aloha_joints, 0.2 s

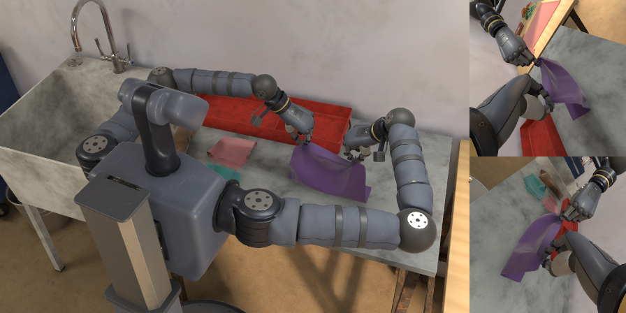R joints 84 73 -75 98 118 -73 -72, 505 -322 152, 24 -2 -97, 1 100 -2, 0, tips 17 41 123, 21 54 125, 7 45 63, -10 43 56, -22 42 51. L joints 93 9 -87 89 87 -55 -13, 506 -149 153, 25 0 -97, 0 100 0, 0, tips 16 -40 123, 17 -55 124, 7 -45 63, -10 -43 56, -22 -42 51. Torso joints 606. Base. Camera -539 -555 1141, 62 38 -68, 48 -88 -6
[1.621, 0.155, -1.513, 1.546, 1.513, -0.961, -0.230, 0.00, 0.016, -0.040, 0.123, 0.017, -0.055, 0.124, 0.007, -0.045, 0.063, -0.010, -0.043, 0.056, -0.022, -0.042, 0.051, 1.465, 1.269, -1.317, 1.709, 2.053, -1.269, -1.250, 0.00, 0.017, 0.041, 0.123, 0.021, 0.054, 0.125, 0.007, 0.045, 0.063, -0.010, 0.043, 0.056, -0.022, 0.042, 0.051, 0.606, 0.000, 0.000, 0.000]

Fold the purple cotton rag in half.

[1.608, 0.156, -1.515, 1.553, 1.523, -0.963, -0.223, 0.00, 0.017, -0.054, 0.117, 0.019, -0.041, 0.118, 0.007, -0.045, 0.063, -0.010, -0.042, 0.056, -0.021, -0.042, 0.051, 1.453, 1.272, -1.322, 1.713, 2.060, -1.275, -1.244, 0.00, 0.017, 0.056, 0.117, 0.019, 0.039, 0.117, 0.007, 0.045, 0.063, -0.011, 0.042, 0.056, -0.022, 0.042, 0.051, 0.606, 0.000, 0.000, 0.000]
